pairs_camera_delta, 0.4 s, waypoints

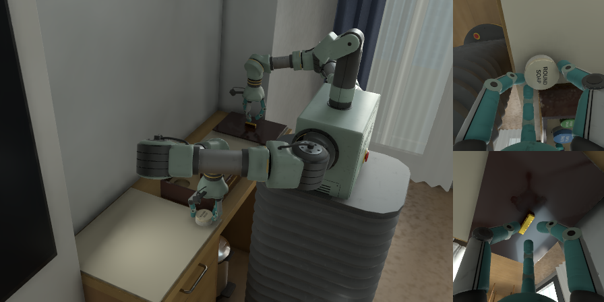R 109 -150 1996, -5 85 53, 42 -46 78, 32, tips 0 -24 147, 21 12 146, -20 12 147. L -47 203 1471, -4 85 52, -100 -5 0, 42, tips 0 59 147, 12 -8 147, -12 -7 147. Base. Camera 985, 5 -85 -52

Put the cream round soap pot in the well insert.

R: position x=+0 y=+0 z=+0 grip=+1 thumb thumb_x=+0 thumb_y=+0 thumb_z=+1 index index_x=+1 index_y=+1 index_z=+0 middle middle_x=+1 middle_y=+0 middle_z=-1 | L: position x=+2 y=-34 z=-21 rotation rx=+0.0 ry=+0.0 rz=+0.1 grip=-15 thumb thumb_x=+0 thumb_y=-5 thumb_z=+0 index index_x=-1 index_y=+2 index_z=-1 middle middle_x=+1 middle_y=+2 middle_z=-1 | base forward=+0 left=+0 turn_left=+0.0
